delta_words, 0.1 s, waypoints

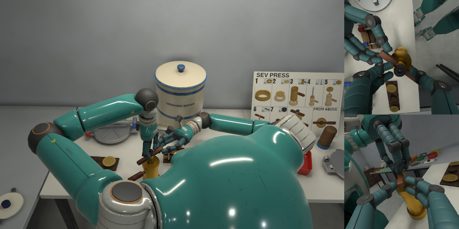R -27 761 714, -73 4 -68, -63 35 69, 17, tips 0 -18 146, 12 16 147, -12 17 147. L -70 729 672, 0 100 1, -19 1 -98, 33, tips 0 25 146, 12 -25 147, -12 -25 147. Base. Camera 906, 1 64 77, 100 -1 0

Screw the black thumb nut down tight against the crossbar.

R right 0 open 1t500500500i500500500m500500500 L right 2 away 1 ccw 39 open 1t500501500i500501500m500500499 B500500500
